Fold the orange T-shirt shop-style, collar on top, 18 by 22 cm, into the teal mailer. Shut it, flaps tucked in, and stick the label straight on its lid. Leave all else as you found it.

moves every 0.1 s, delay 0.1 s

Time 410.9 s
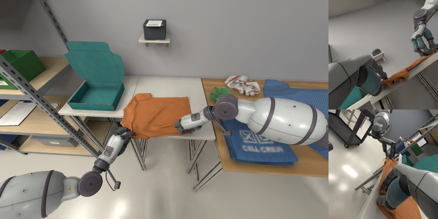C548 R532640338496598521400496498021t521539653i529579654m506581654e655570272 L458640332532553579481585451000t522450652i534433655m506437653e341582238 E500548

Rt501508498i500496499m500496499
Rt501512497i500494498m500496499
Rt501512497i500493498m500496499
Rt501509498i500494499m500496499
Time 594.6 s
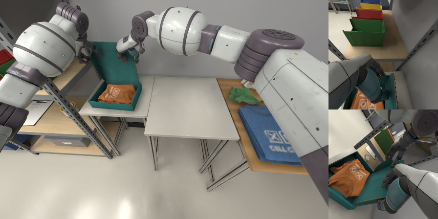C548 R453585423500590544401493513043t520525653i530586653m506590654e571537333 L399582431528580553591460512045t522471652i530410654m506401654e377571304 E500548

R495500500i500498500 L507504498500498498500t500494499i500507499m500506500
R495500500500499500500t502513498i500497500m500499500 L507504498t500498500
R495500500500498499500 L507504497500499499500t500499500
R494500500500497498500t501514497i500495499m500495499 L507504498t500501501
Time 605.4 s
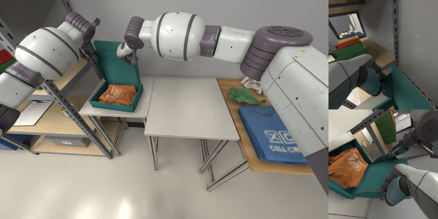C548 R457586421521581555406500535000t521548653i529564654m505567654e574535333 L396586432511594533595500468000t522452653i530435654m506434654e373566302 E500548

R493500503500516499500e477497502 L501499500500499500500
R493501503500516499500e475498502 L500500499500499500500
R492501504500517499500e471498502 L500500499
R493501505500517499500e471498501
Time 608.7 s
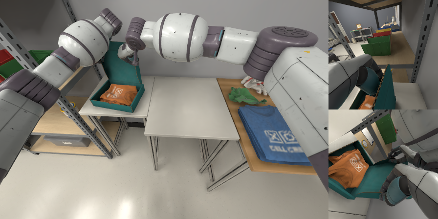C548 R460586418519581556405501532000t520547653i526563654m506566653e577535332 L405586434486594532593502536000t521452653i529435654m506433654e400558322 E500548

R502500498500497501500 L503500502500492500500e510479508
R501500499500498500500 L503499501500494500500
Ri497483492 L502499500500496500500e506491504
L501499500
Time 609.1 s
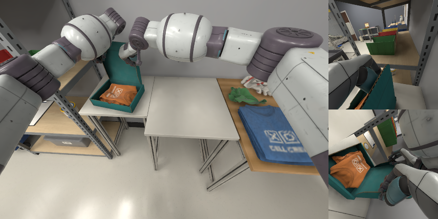C548 R460586418516581557404500527000t522547653i532563654m506566653e579535332 L406586435482593531589503546000t521452653i529436654m506433655e403550325 E500548

hold
R500500499 L500500500
hold
hold
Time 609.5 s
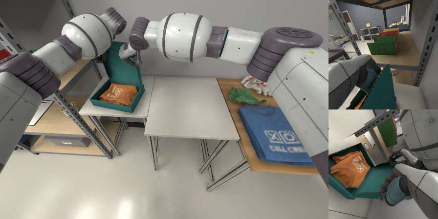C549 R461586418516581557404500527000t521547653i528564654m506566653e579535332 L406586435481593530588503547000t521452653i529436654m506433655e404549325 E500548

R500500501500499500500 L499499499
L498500499500501499500
R499500502500499500500 L497500498500503499500
R499500502500498500500 L496500497500504500500
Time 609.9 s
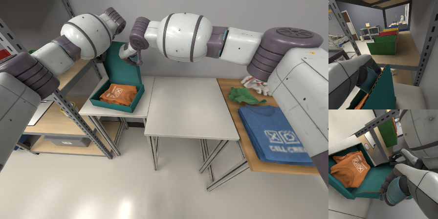C549 R460586418516581557403500526000t521547653i528564654m506566653e579535332 L405586435482594531589502546000t521452653i529436654m506433655e403549325 E500548

R499500503500497500500 L494499496500506500500
R499500504500497500500i500484492m501494497 L493499496500507499500
R498500504500497500500 L492499495500508499500
R498499504500497500500 L492500495500509499500
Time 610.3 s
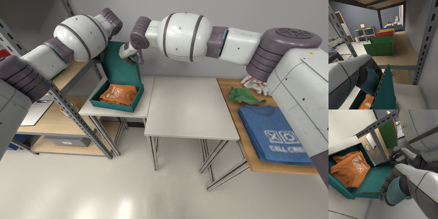C548 R460586419513581557403500522000t520547653i527564654m506566653e579535332 L403586434485594532593502537000t521452653i529436654m506433655e397550322 E500548

R498499504500496500500 L492500494500509499500
R498499505500496500500 L492499494500509499500
R498500505500496500500 L492500494500509499500
R498500504500497500500 L493500495500509499500
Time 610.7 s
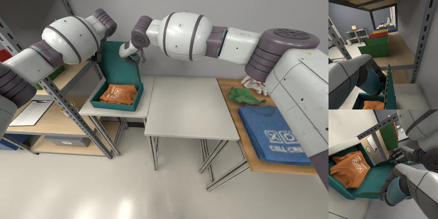C548 R459586421510581558401500517000t520547653i526564653m507566653e578536332 L400586431490594533597501525000t521452653i529435654m506433655e388551317 E500548

R499500503500497500500 L493500495500509500500t505475490m500510495
R499500503501497500500 L494499495500508500500
R499500503500497500500 L495499495500507499500
R499500502500498500500e498498500 L495499496500506499500e487497492
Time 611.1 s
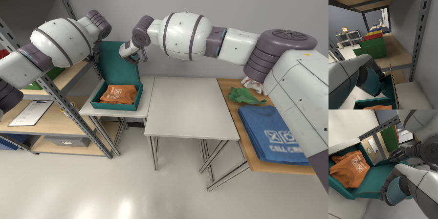C548 R458586423507581559401500512000t520547653i526564653m507566653e577537332 L397586429494594534599502513000t521452653i529435654m505433654e381551312 E500548

R499500501500498500500e498497501 L497500498500504499500
Rt506522492i503487495m500495498 L498500498500502499500t504481493i500513495m501507497
R500500501t502507498i501496499m500498499 Lt501493498i500504499m500503499
Rt500499500i499500500m500501500 L500499500t500501500i500499500m500499500
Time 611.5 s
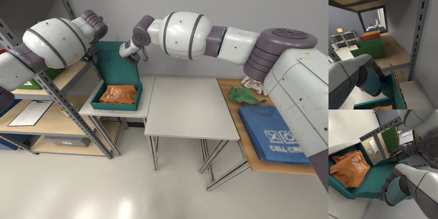C548 R458586423506581559400500510000t521547653i527564654m507566654e577536332 L396586428497594534600500508000t521452653i529435654m506433655e377551309 E500548

Ri498500500 L500499500500500500500
Ri499501500m500501500
Rt500500499i500502500m500501500 Lt500500499i500500499m500499500
Rt500499499i499503499m500503499 Lt500503499i500498499m500497499
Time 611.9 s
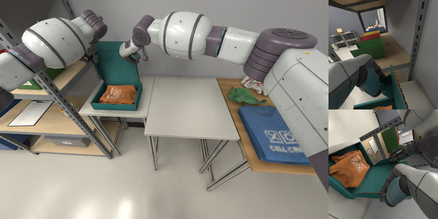C549 R458586423506581559400500510002t520544653i526565654m507567654e577536332 L396586428497594534600500508001t521454653i529433655m505431655e377551309 E500548

Rm500502500 Li500497499
Lt500502500
Rt501497500i501506501m500505501 Lt501504501i500493501m500495500
Rt502496500i502507501m500506500 Lm500494500
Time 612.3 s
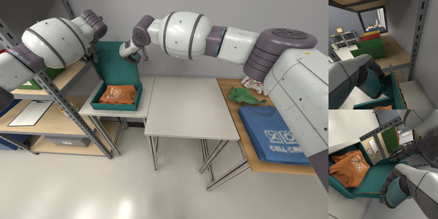C549 R458586423506581559400500510007t520541653i525568653m507570654e577536332 L396586428497594534600500508008t520457652i529430653m505427654e377551309 E500548

Ri503507501m500505500 Li501495501m501495500
Ri503504501m499503501 Lt500502500i501498500m501497499
Rt501497500i503505501m499504501 Lt500504500i501496500m501496499
Rt501497500 Li500497500
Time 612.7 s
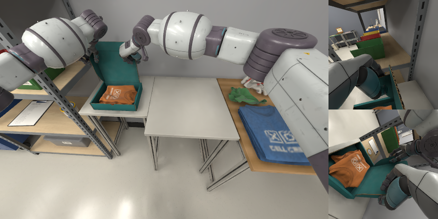C548 R458586423506581559400500510018t521537653i528576654m506576654e577536332 L396586428497594534600500508018t521460653i530424654m506420654e377551309 E500548

Ri501503500
Rm500501500 Lm500501500
hold
Rt500501500 Lm500503500
hold
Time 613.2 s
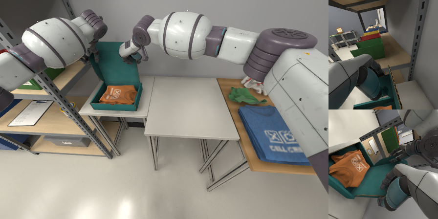C548 R458586423506581559400500510025t522534653i530579655m506579655e577536332 L396586428497594534600500508023t521463653i530421655m506418654e377551309 E500548

Rt500502500 Lm500503500
Lm499503500
Rt500503500
Lm500503500
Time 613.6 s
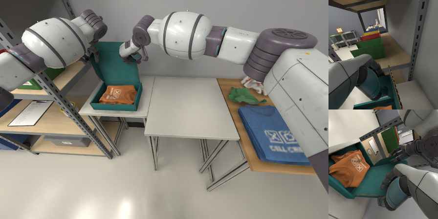C548 R458586423506581559400500510024t522534653i530579655m506579655e577536332 L396586428497594534600500508022t521463653i530421655m506420654e377551309 E500548

Rt499503500
Rt499503500 Lm500502500
hold
hold
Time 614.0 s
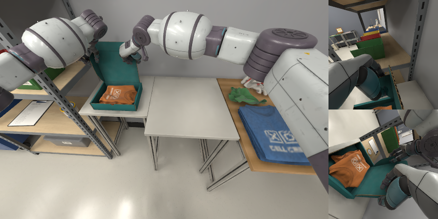C548 R458586423506581559400500510023t521536654i530579655m506579655e577536332 L396585428497594534600500508021t521463653i530421655m506421655e376551309 E500548

hold
R499500500498500500500t500503499i500499500 Lt500499500
R499499500496501501500i500498500m500499500 L500500500499500500500i500501500
R499498501493502501500t500504500 L500500500497500500500
R499498501489502502500t500501500i500498500m500498500 L500499501496500500500t501496499i500503499m500503499
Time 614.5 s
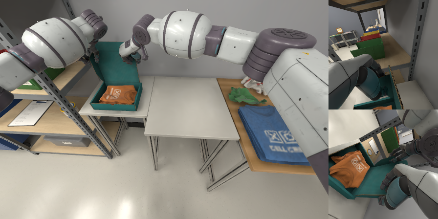C548 R458586423506582557401500510021t521537653i530578655m506579655e576536332 L396585428497594534600501508021t521463653i530421655m505421655e377551309 E500548

R498498502487503502500t500503499i500498499 L500499501495500499500t501491498i500506498m500504498
R499498503485504502500t501507498i500497499m500498499 L499499500495500499500t501491498i500506498
R498498502485504502500t501508498i500497499 L499499499494500499500t501489497i500507498m501505498
R498497502485503502500t501509498i500496499m500498499 L499498500494500500500t500494498i500504499
